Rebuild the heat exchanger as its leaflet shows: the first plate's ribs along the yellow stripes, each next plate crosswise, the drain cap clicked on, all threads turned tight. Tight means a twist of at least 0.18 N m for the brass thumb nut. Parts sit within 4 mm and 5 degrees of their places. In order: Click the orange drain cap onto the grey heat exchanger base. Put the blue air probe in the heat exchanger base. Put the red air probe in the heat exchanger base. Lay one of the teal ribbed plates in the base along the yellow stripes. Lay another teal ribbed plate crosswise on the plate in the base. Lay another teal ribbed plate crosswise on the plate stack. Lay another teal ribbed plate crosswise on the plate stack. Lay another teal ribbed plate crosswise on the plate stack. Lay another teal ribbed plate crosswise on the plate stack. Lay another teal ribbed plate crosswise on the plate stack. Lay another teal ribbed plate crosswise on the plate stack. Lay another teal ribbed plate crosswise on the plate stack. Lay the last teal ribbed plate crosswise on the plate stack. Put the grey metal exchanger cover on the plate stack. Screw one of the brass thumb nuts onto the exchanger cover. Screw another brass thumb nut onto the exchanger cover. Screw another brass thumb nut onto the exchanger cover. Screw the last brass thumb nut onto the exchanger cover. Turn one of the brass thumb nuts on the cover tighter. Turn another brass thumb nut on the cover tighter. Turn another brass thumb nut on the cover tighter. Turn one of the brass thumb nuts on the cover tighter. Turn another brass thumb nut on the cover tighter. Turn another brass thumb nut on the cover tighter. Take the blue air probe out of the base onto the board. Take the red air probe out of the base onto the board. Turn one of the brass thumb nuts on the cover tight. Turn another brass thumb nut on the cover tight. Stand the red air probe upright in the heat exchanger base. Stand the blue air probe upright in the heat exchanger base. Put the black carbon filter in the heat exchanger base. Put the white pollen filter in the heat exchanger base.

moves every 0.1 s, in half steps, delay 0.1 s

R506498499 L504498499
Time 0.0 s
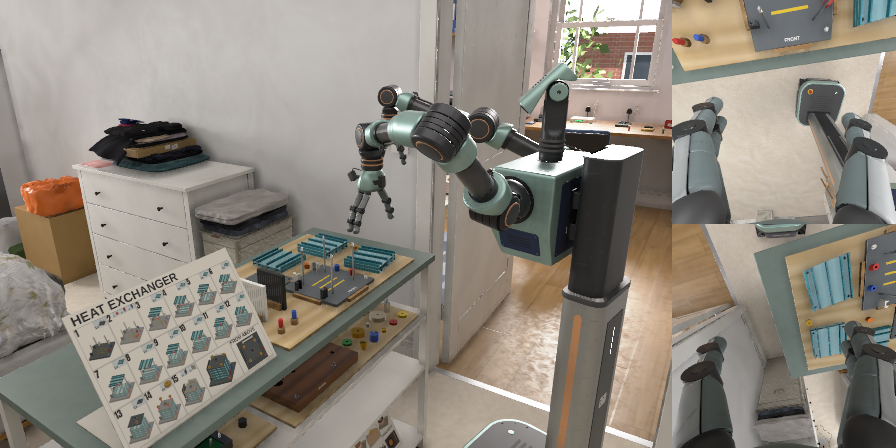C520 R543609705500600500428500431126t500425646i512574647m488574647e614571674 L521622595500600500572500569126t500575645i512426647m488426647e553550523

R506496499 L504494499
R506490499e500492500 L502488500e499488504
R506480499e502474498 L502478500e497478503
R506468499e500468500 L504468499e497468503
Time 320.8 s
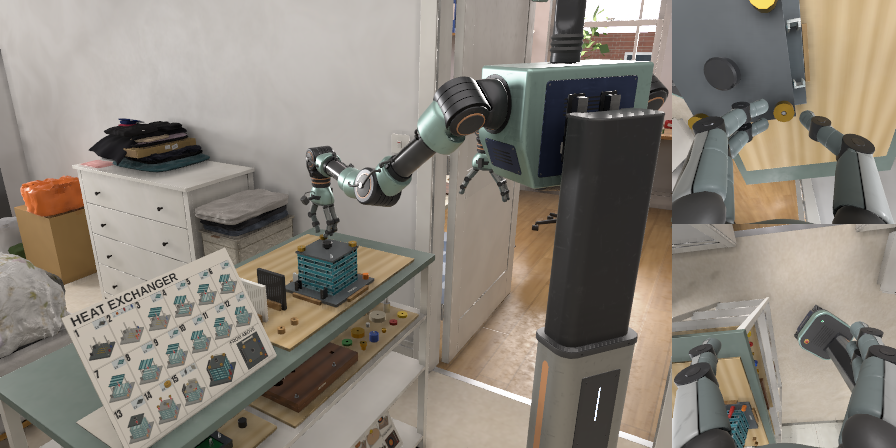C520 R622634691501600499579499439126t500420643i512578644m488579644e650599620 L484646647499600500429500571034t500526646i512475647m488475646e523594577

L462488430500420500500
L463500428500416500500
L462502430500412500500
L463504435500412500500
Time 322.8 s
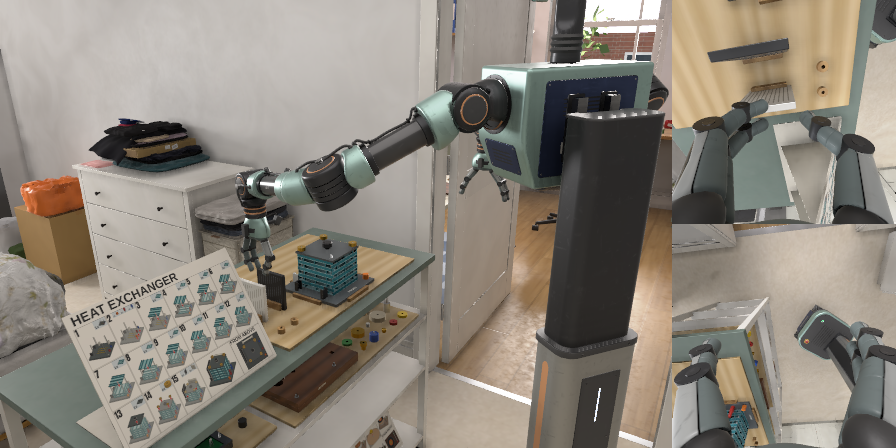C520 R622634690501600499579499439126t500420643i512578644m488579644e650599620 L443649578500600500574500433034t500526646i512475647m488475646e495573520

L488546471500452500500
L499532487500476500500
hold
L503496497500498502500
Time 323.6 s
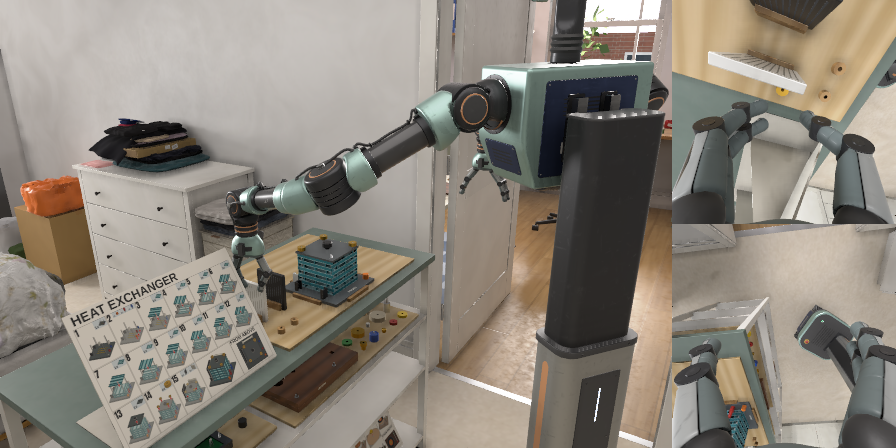C520 R622634690501600499579499439126t500420643i512578644m488579644e650599620 L439657571500600500594500466034t500526646i512475647m488475646e496576521

L504560501
L502564500
L502568498
L502564498
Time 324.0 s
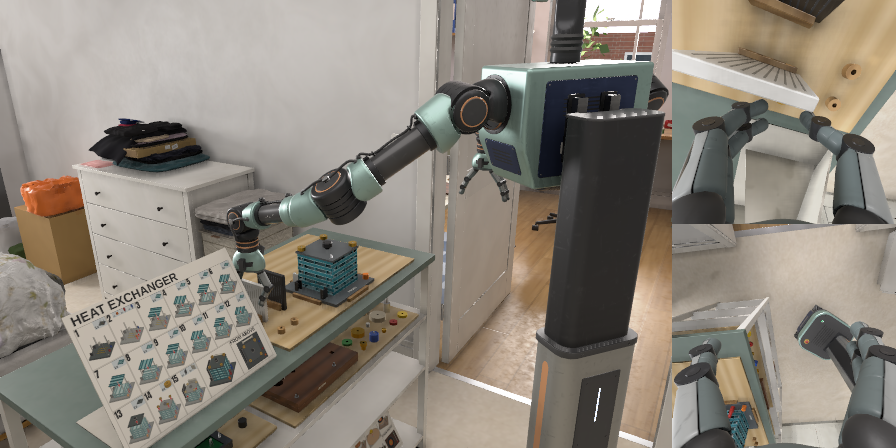C520 R622634690501600499579499439126t500420643i512578644m488579644e650599620 L438670571500600500594500466034t500526646i512475647m488475646e500585528

L504556499
L504546499
L504526499
hold
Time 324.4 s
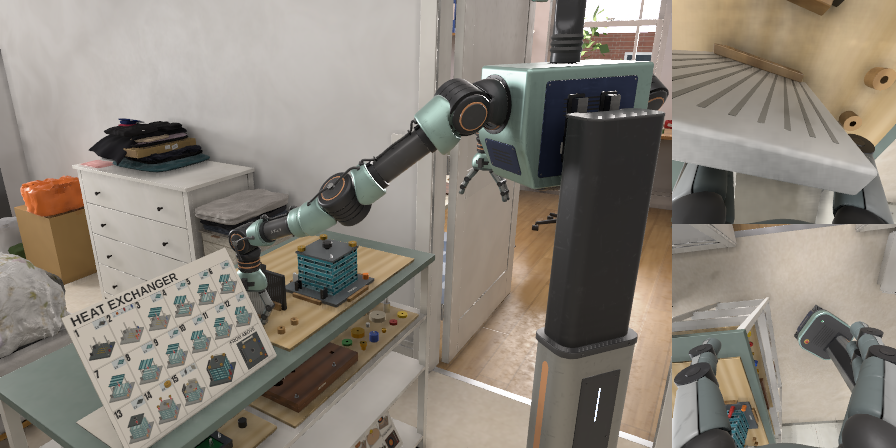C520 R622634690501600499579499439126t500420643i512578644m488579644e650599620 L438683571500600500594500466034t500526646i512475647m488475646e503589540

hold
Lt500495500i500504500m500504500
Li500510500m500510500
Lt500495500i500505500m500506500
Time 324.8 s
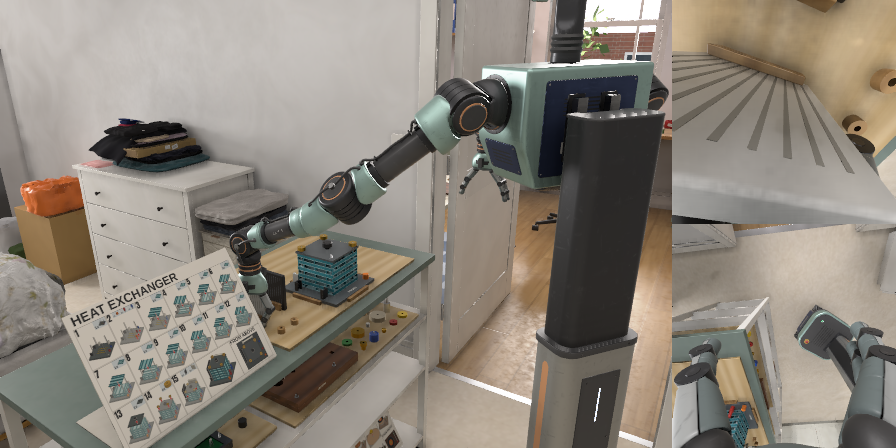C520 R622634690501600499579499439126t500420643i512578644m488579644e650599620 L438684571500600500594500466033t500526646i512475647m488475646e503589541

Lt500494500i500505500m500505500
Lt500494500i500504500m500503500
Lt500498499i500501500m500501500
Lt500495498i500504499m500504499
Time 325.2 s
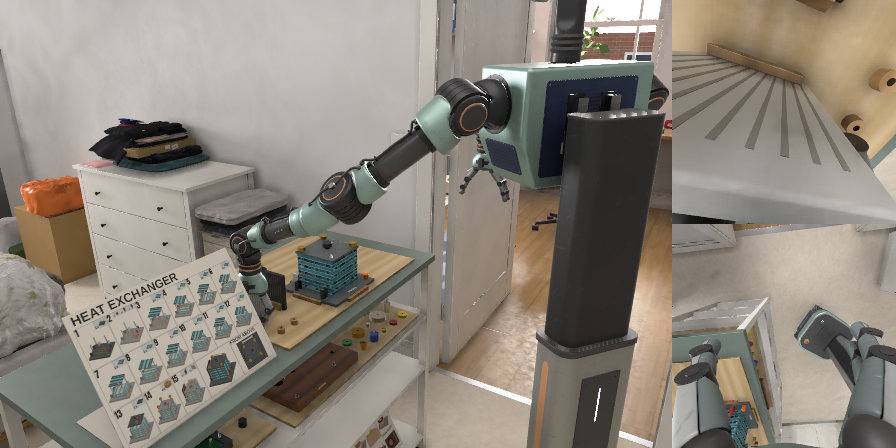C520 R622634690501600499579499439126t500420643i512578644m488579644e650599620 L439684571500600500594500466021t500520646i512482647m488483646e503589541

Lt500493497i500505498m500505498
L502492498
L503464497m500504499
L503428497
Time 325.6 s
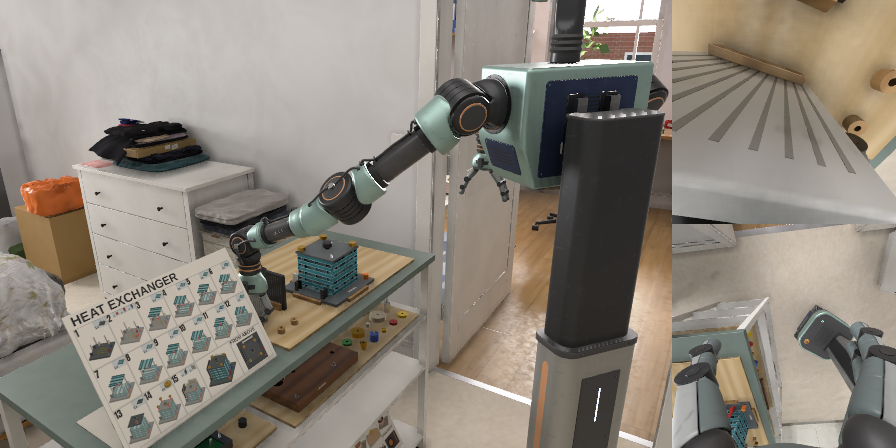C520 R622634690501600499579499439126t500420643i512578644m488579644e650599620 L438684571500600500594500466018t500519645i512483646m488484646e503589541

L503400497
L505386497498496498500i500505499
L513380505498476498500
L527388516498452500500
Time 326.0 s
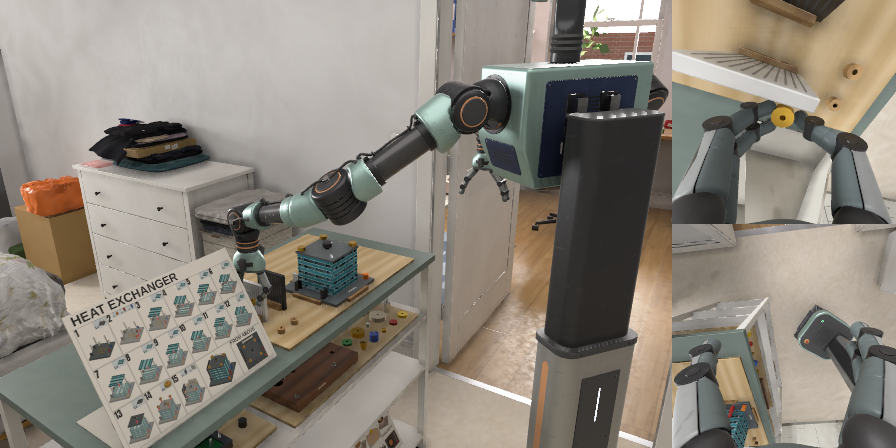C520 R622634690501600499579499439126t500420643i512578644m488579644e650599620 L438665571500600499594500467018t500519645i512483646m488484646e499582525

L552416532498436500500
L572448547498428500500
L581472551498426500500
L582482553502424502500
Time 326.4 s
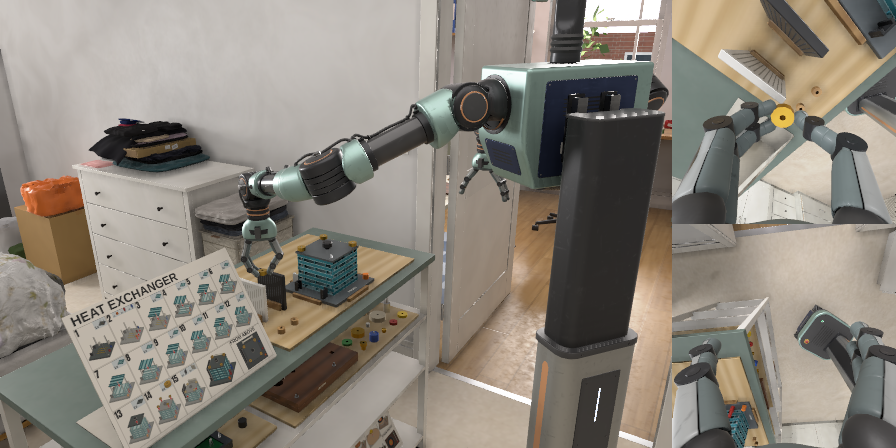C520 R622634690501600499579499439126t500420643i512578644m488579644e650599620 L448647578501600497600500509018t500519645i512483647m488484646e494569517

L584488553503422503500
L586488556504418501500
L589488559502414500500
L591488559502416500500
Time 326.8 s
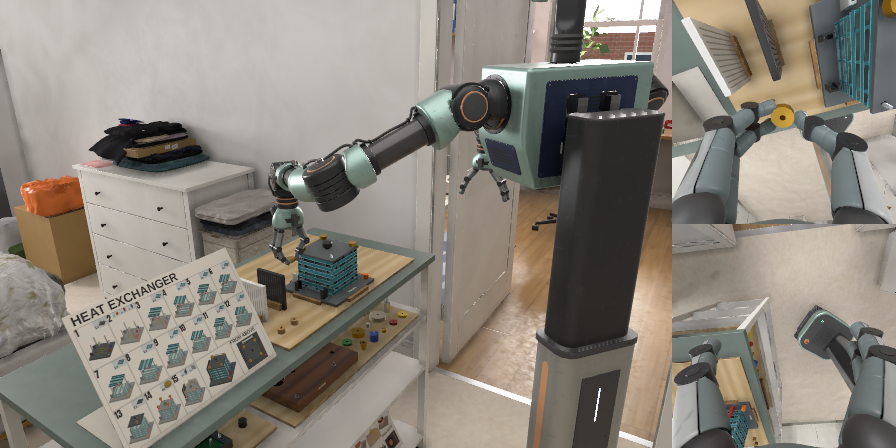C520 R622634690501600499579499439126t500420643i512578644m488579644e650599620 L466644590500600499578501563018t500519645i512483647m488484646e496575518

L593488561502418500500
L595490562502420500500
L584500553502430500500
L561516538500450500500
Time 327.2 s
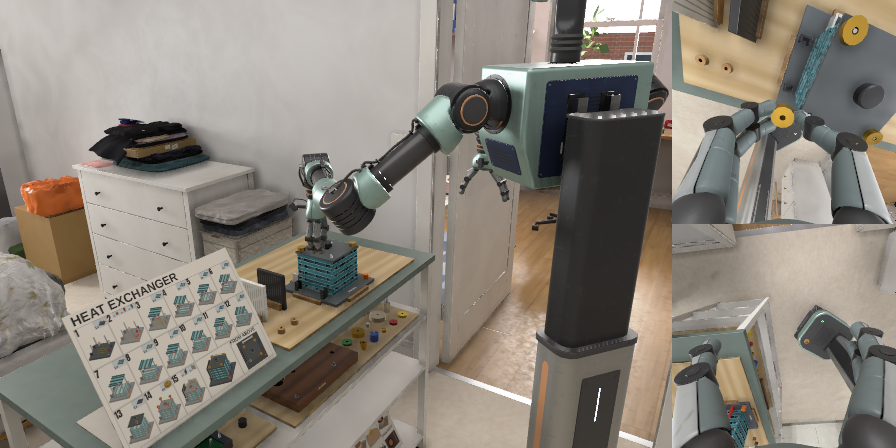C520 R622634690501600499579499439126t500420643i512578644m488579644e650599620 L486643604500600500527500596018t500519645i512483647m488484646e506591527

L536522520500470500500
L515512505
hold
L500498498500500500500
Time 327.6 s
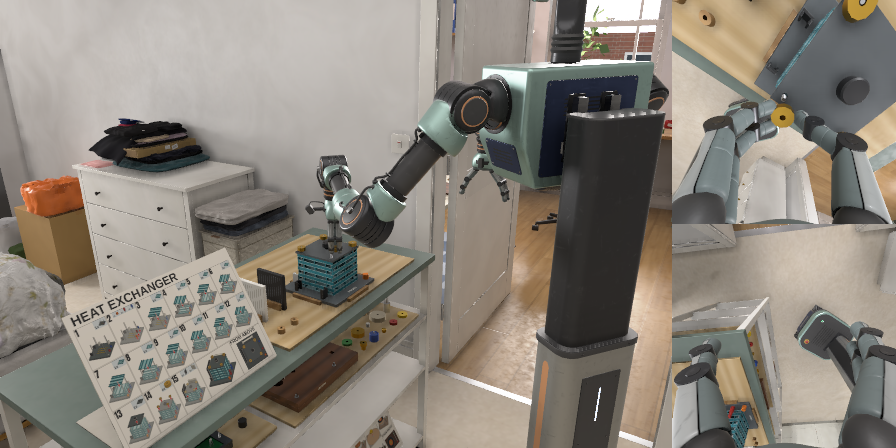C520 R622634690501600499579499439126t500420643i512578644m488579644e650599620 L495646610500600500502500600018t500519645i512483647m488484646e515601533

hold
L502496498
L500496498
L497498497
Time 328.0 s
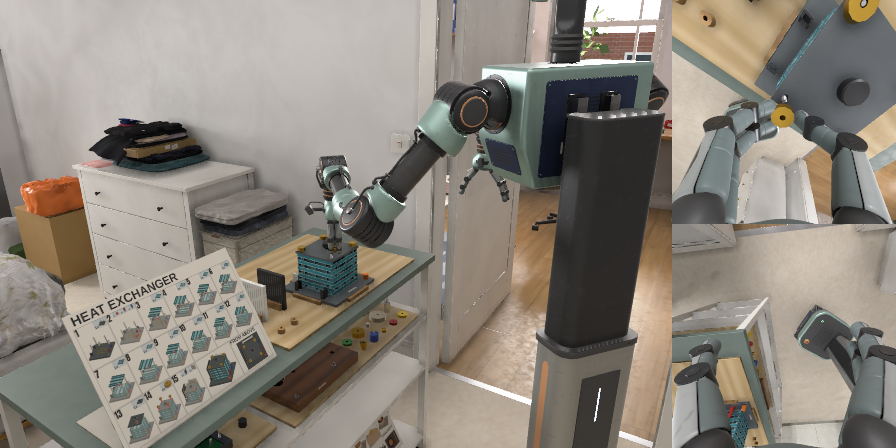C520 R622634690501600499579499439126t500420643i512578644m488579644e650599620 L495646610500600500502500600018t500519645i512483647m488484646e515601533

L494500499
L494500499
L494500499
L494500499t500495499i500506498
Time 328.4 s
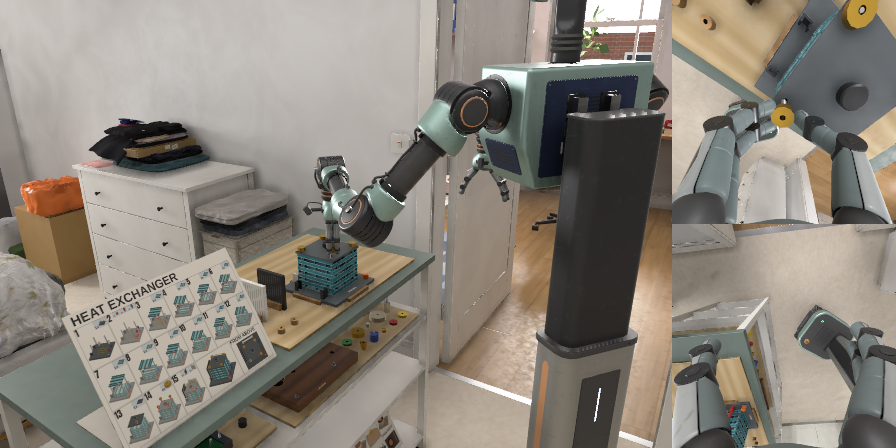C520 R622634690501600499579499439126t500420643i512578644m488579644e650599620 L493647610500600500502500600018t500519645i512483647m488484646e514600533

L496500499
L498500500
L500502498
L502504498
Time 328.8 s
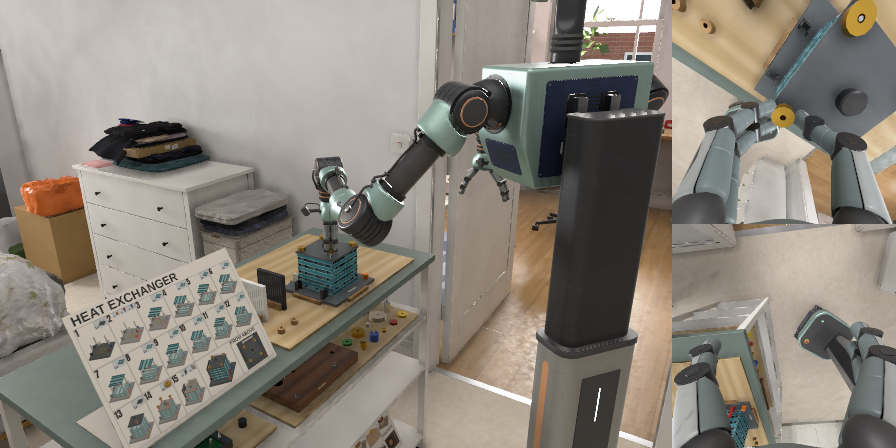C520 R622634690501600499579499439126t500420643i512578644m488579644e650599620 L492647610500600500502500600018t500519645i512484647m488484646e514600534

L505504497
L504504499
L502502498
hold
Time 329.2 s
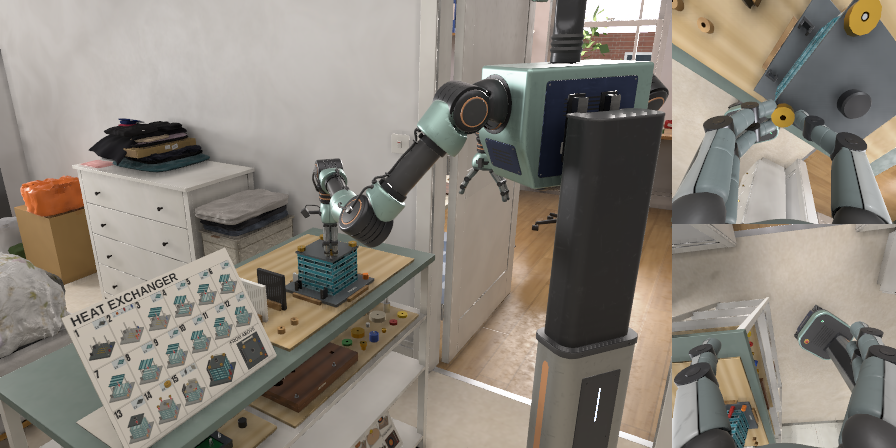C520 R622634690501600499579499439126t500420643i512578644m488579644e650599620 L492649610500600500502500600018t500519645i512484647m488484646e514601534

hold
L503504497
L503510497
L502510498
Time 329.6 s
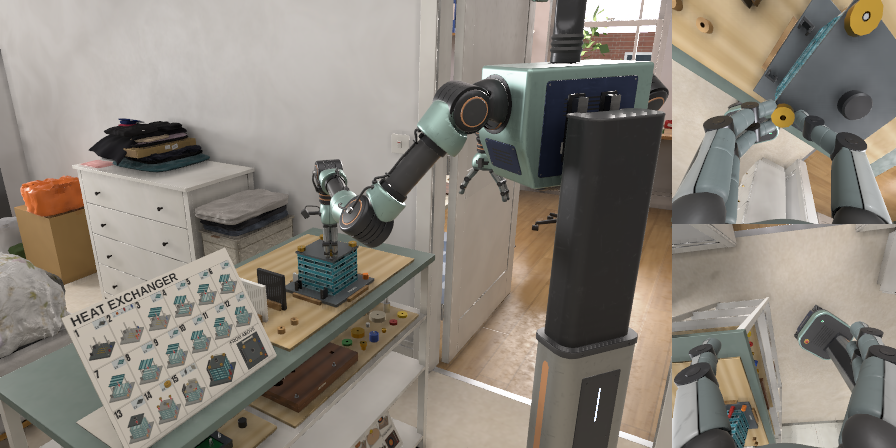C520 R622634690501600499579499439126t500420643i512578644m488579644e650599620 L492650610500600500502500600018t500519645i512484647m488484646e515601534

L502506498500508500500
L502500498500546500500
L502498498500588500500
L502500498500606500500
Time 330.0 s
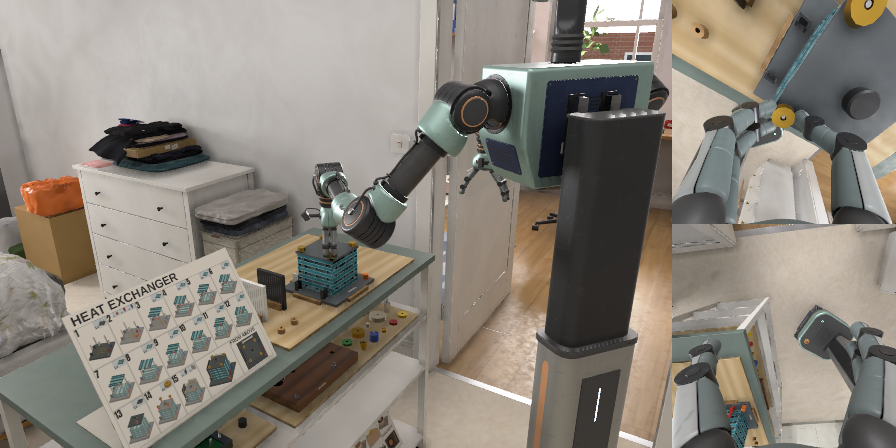C520 R622634690501600499579499439126t500420643i512578644m488579644e650599620 L492651610500600500516500599018t500519646i512484646m488485646e515601534

L503500497502608500500
L503498497502610500500
L503498497500612500500
L502498498500614502500
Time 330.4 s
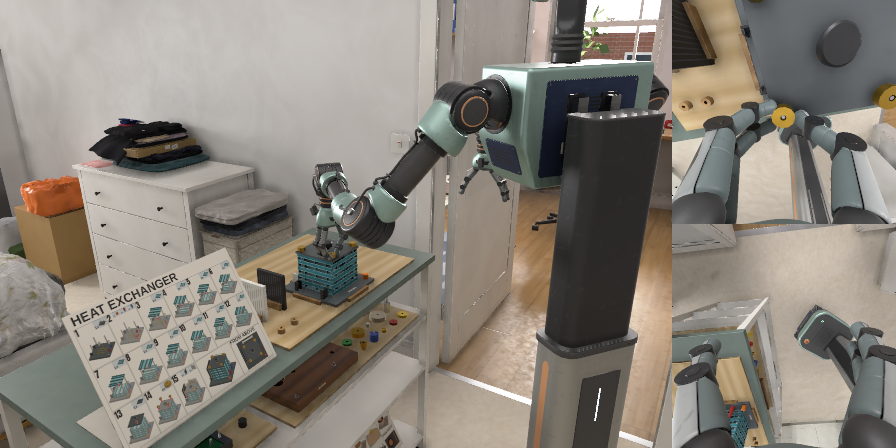C520 R622634690501600499579499439126t500420643i512578644m488579644e650599620 L492651609500600501582500557018t500519646i512484646m488485646e515601533

L502498498500612500500
L503498497500610500500
L502498498500612500500
L502498498500612500500
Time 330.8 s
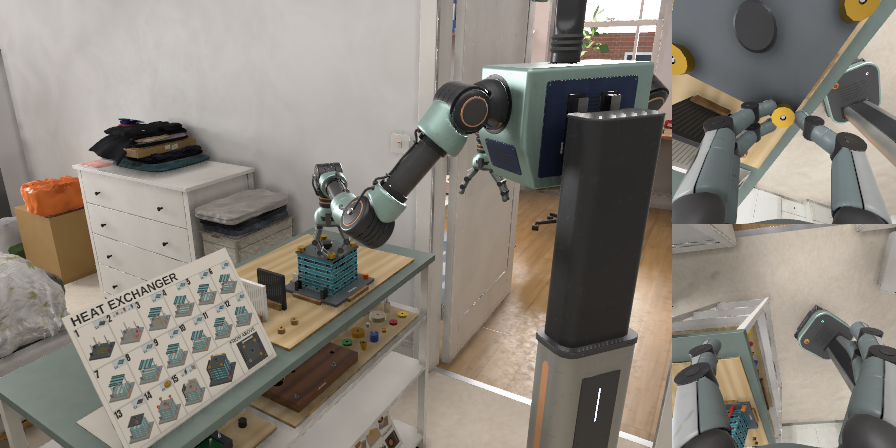C520 R622634690501600499579499439126t500420643i512578644m488579644e650599620 L492651609500600500597500477018t500519646i512484646m488485646e515601533

L502498498500610500500
L502498498500610500500
L502498498500614500500
L502498498500610500500
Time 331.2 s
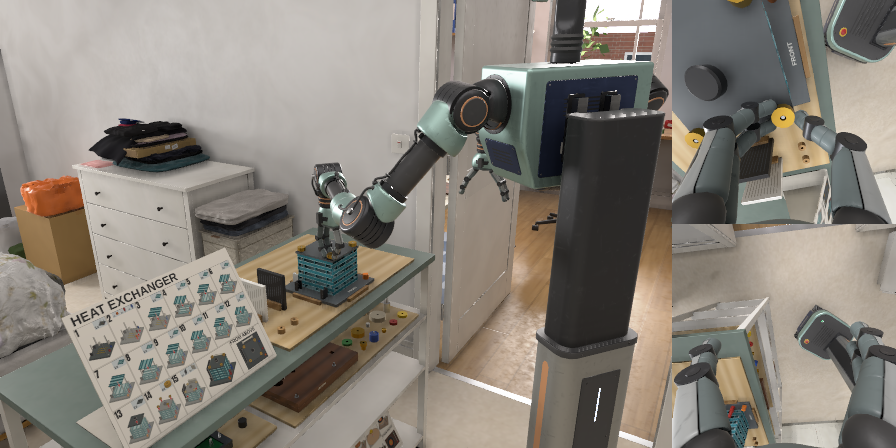C520 R622634690501600499579499439126t500420643i512578644m488579644e650599620 L491651609500600500547500412018t500519646i512484646m488485646e515601533

L502498498500610502500
L502498498500614502500
L502498498500614500500
L502498498500614500500
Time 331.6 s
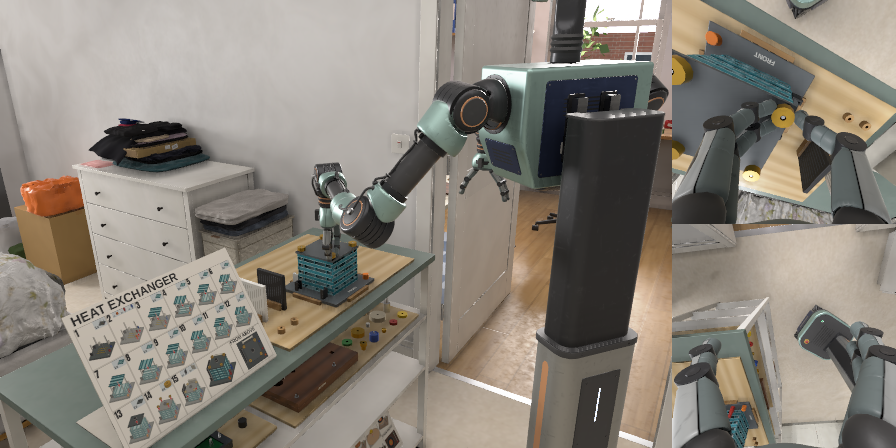C520 R622634690501600499579499439126t500420643i512578644m488579644e650599620 L491651609500600500468500405018t500519646i512484646m488485646e515601533

L502498498500614500500
L502498498500612500500
L502498498500612500500
L504498499500612502500
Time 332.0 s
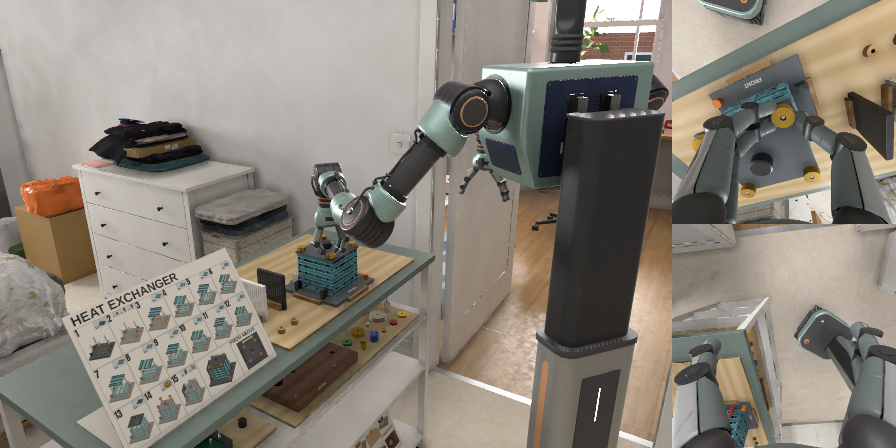C520 R622634690501600499579499439126t500420643i512578644m488579644e650599620 L491651610500600500408500461018t500519646i512484646m488485646e515601534

L504498499500612502500
L502498498500612500500
L502498498500610500500
L504498499500612500500
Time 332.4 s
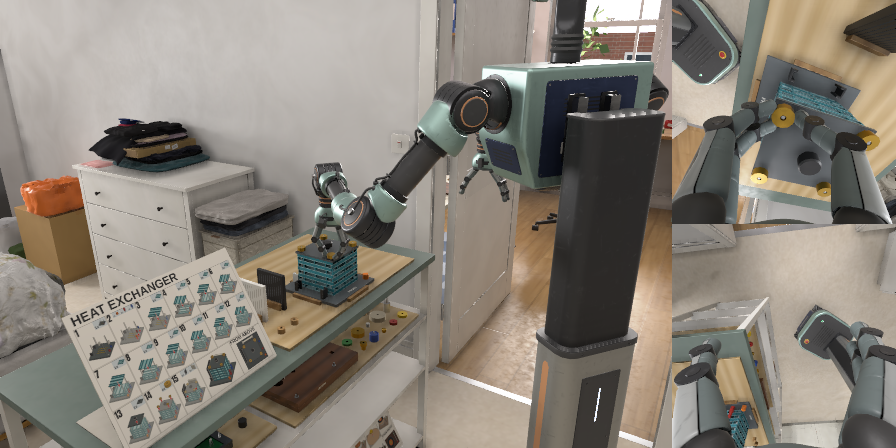C520 R622634690501600499579499439126t500420643i512578644m488579644e650599620 L491651610500600500409500542018t500519646i512484646m488485646e515601534

L504498499500604500500
L502498498502564500500
L502498498502524500500
hold
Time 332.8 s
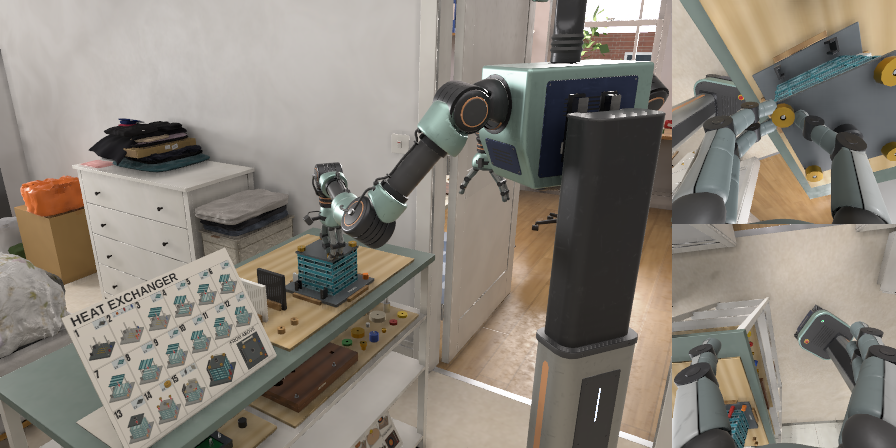C520 R622634690501600499579499439126t500420643i512578644m488579644e650599620 L492651610500600500457500590018t500519646i512484646m488485646e516602534

hold
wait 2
L500494498t500497499i500503499m500502499
L500490498500494502500t500501500i500501500m500501500
L498490498500454502500t500502500i500498500m500498500
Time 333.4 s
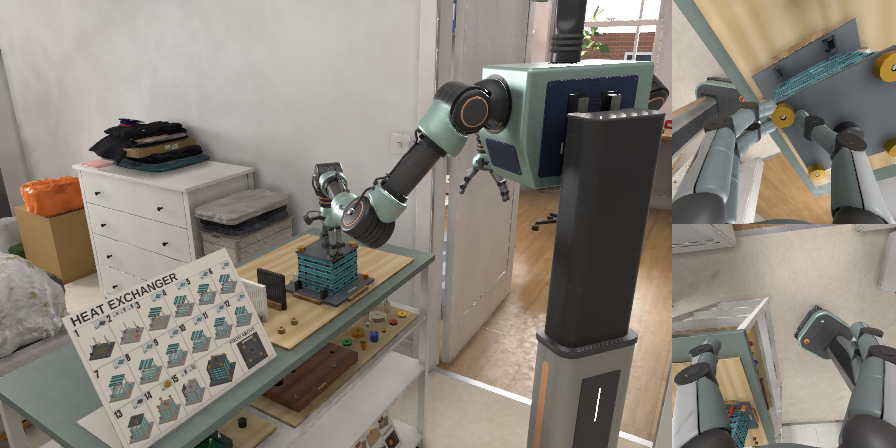C520 R622634690501600499579499439126t500420643i512578644m488579644e650599620 L492651610500600500458500591018t500519646i512484647m488484646e515601534

L500492498500412500500t500503500i500497500m500497500
L500496498500392500500t500504500i500496500m500497500
L500498498500388500500t500504500i500494500m500495500
L503498497500388500500m500495500
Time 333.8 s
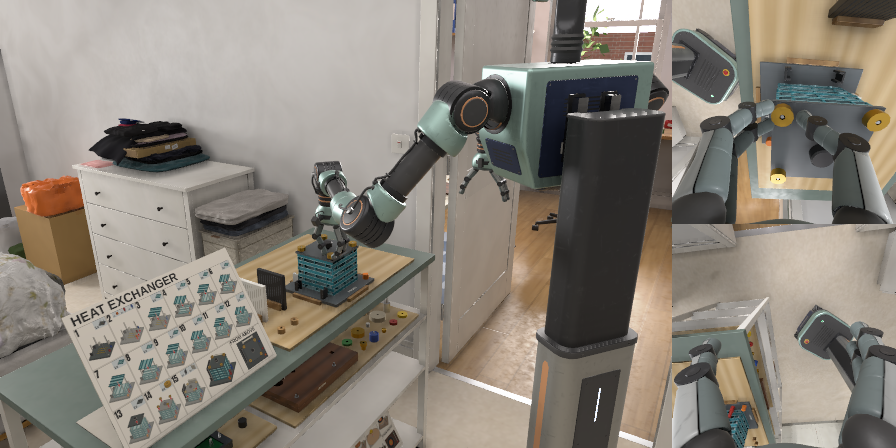C520 R622634690501600499579499439126t500420643i512578644m488579644e650599620 L491650610500600500412500547025t500523646i512480647m488481646e515601534

L503498497500388500500
L503498497500388500500
L503496497502390500500m500499500
L503496495502386500500
